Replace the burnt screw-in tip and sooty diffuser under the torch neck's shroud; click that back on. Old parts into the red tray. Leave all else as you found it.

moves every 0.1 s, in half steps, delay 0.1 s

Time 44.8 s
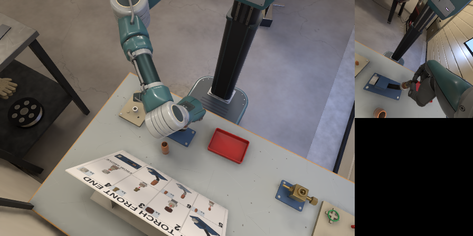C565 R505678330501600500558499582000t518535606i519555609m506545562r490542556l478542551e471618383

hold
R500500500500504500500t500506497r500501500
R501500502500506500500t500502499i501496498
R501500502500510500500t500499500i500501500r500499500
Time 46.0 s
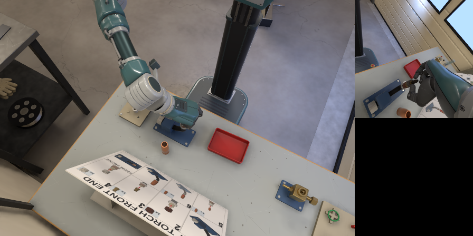C565 R504679329499600501598501480009t518530606i518564608m506544568r490541561l478540555e449616404

R503498500499590498500m500500505r500499504l500500502e468450544
R503500500500582500500m500500502r500500502
R503500500498570501500m500500502r500500502l501500502e494438515
R503498500498560501500
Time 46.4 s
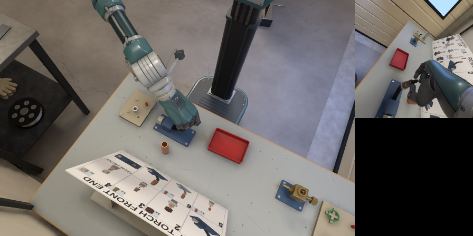C565 R504679329499600500571501429008t518531606i518564608m506544572r490540565l478540557e445605410

R504500502500556500500l500500502e511436494
R502500503500556500500m500500501r500500501l500500502
R502498503500558500500
R501500502500560500500
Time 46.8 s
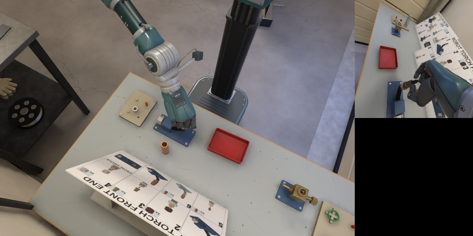C565 R504679330500600501538501407008t518531606i518564608m506544574r490540566l478540559e447595409

R500498500499562498500
R500498500498574501500e507522482
R501498502498592501500
R504498499500606500500e537518443
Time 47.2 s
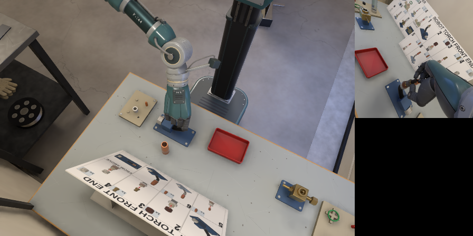C565 R504678330500600500485500401008t518531606i518564608m506544574r490540566l478540560e449600406

R504500502500612500500
R504500502501612502500e561520425
R504502505501612502500
R504500505503612500500e567528436
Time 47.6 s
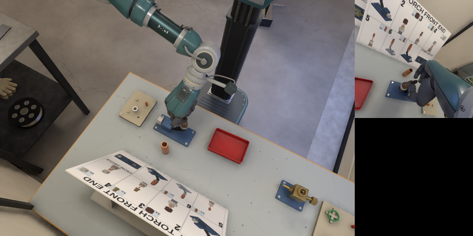C565 R504678330501600499419500441008t518531606i518564608m506544574r490540566l478540560e460605391

R504502505503610500500
R505498504504582502500
R505500504504540502500
hold
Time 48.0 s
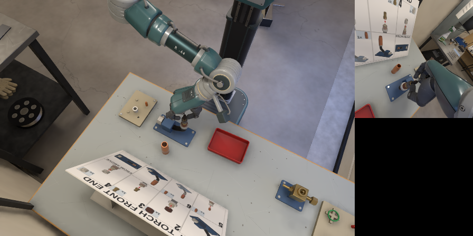C565 R504678330500600500400500494008t518531606i518564608m506544574r490540566l478540560e469610384

R502500503500502500500
hold
hold
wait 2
R503498500500498500500t500503500i500497500
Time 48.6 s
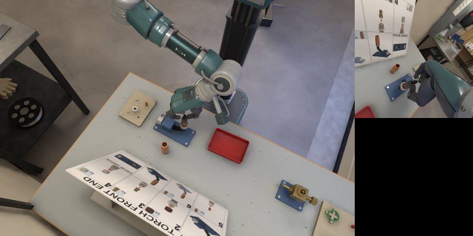C565 R504678330500600500400500495008t518531606i518564608m506544574r490540566l478540560e469610383

R503498500500496500500t500505500i500495500
hold
R503500500500496500500t500498500i501495500
Ri501495500
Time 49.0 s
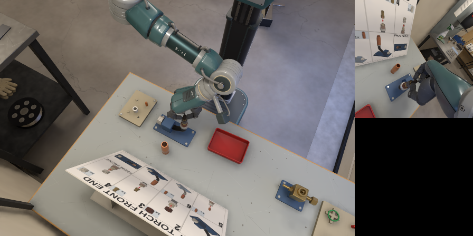C565 R504678330500600500400500493003t518534607i518559608m506544574r490540566l478540560e469610384

R501500502500496500500i501495500
R501498502500496500500i500495500
R503498500500494500500i500499500
R503498500500490500500t500503499i500498498m500500499r500500499l501500499
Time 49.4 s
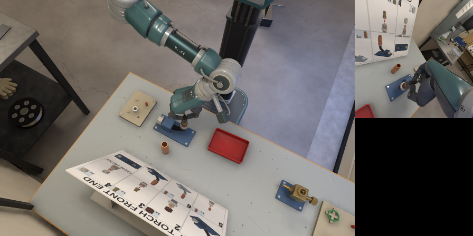C565 R504678330500600500401500490003t517531606i519554609m506544574r490540566l478540560e468610384

R504498502500478500500t501506498i501496497m500500497r500500497l500500498e490488507
R503498500498446501500t501508497i501494496l501500497
R502498499498414501500t500505498i501495497m500500497r500500497e455468541
R502498499500396500500t500506497i501493496m500500497r500500497l501501498
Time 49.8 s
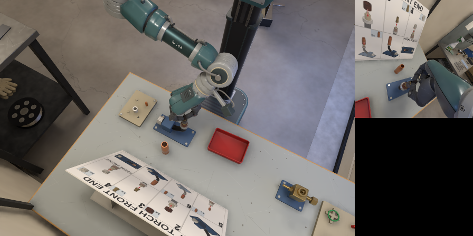C565 R504678330500600500411500455000t518534606i519555608m506544571r490540563l479540557e463605389

R502498499500392500500t500506497i502492496m500500497l500500498e437472566
R503498498500390500500t500507497i502491496m500500497r500500497l500500498
R504500499500390500500i502491495m500500497r500500497l500500498e442482573
R504500499499394498500m500500497l500501498
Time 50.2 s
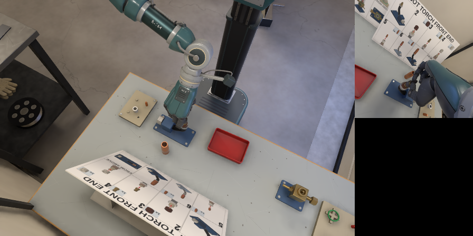C565 R504678329499600501469500405000t518534606i521554608m506544567r491540560l479540554e451601402

R506500501499400498500m500500497r500501497l500501498e468478551
R507502502500416497500e489462526
R507502502502436499500m500501498l500501498
R505502504502446499500m500501498r499501499
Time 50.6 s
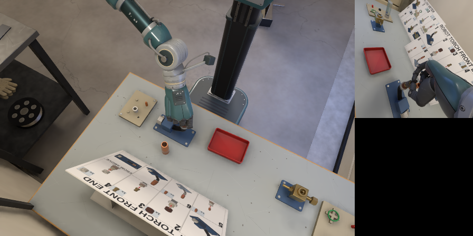C565 R504678329499600500529501404000t518534606i521554608m506544564r491541557l479541552e448594409

R505502504502450499500
R505500504499450498500
R505500504499448498500r500501499e483556510
R504500502502448499500e480590510
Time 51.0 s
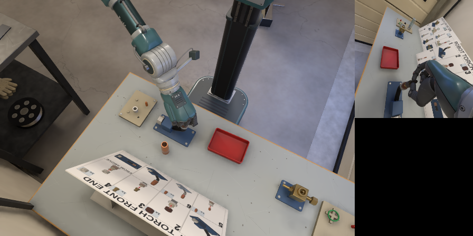C565 R504678329499600499562500421000t518534606i521554608m506545563r490542556l478542551e447596409

R504500502502446499500
R504500502500440500500
R505500504500426500500
R505500504500412500500
